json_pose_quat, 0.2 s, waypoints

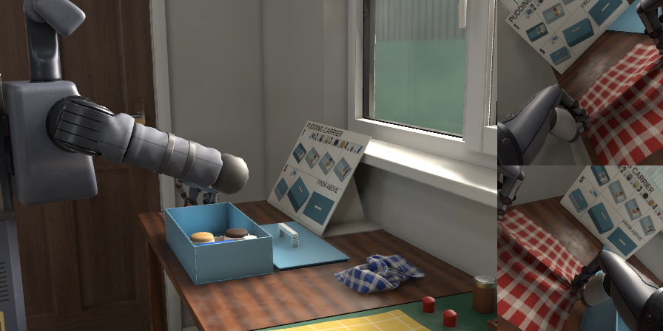R 463 17 42, 2 0 -100, 99 -12 2, 0, tips 15 32 123, 23 42 123, 6 42 123, -10 42 56, -22 41 51. L 518 220 41, 1 -1 -100, -92 39 -1, 0, tips 16 -31 123, 23 -44 123, 5 -41 122, -10 -43 56, -22 -41 51. Base. Camera -296 -1490 508, 51 84 -19, 85 -52 -3
{"right": {"position": [0.463, 0.017, 0.042], "rotation": [0.007, 0.749, 0.662, 0.006], "gripper": 0.000, "thumb": [0.015, 0.032, 0.123], "index": [0.023, 0.042, 0.123], "middle": [0.006, 0.042, 0.123], "ring": [-0.010, 0.042, 0.056], "little": [-0.022, 0.041, 0.051]}, "left": {"position": [0.518, 0.220, 0.041], "rotation": [0.003, -0.552, 0.834, -0.007], "gripper": 0.000, "thumb": [0.016, -0.031, 0.123], "index": [0.023, -0.044, 0.123], "middle": [0.005, -0.041, 0.122], "ring": [-0.010, -0.043, 0.056], "little": [-0.022, -0.041, 0.051]}, "base": [0.000, 0.000, 0.000]}

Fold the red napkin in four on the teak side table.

{"right": {"position": [0.464, 0.017, 0.071], "thumb": [0.018, 0.055, 0.114], "index": [0.019, 0.034, 0.119], "middle": [0.004, 0.034, 0.118]}, "left": {"position": [0.518, 0.220, 0.071], "thumb": [0.018, -0.053, 0.114], "index": [0.019, -0.034, 0.118], "middle": [0.004, -0.034, 0.117], "little": [-0.021, -0.041, 0.051]}}
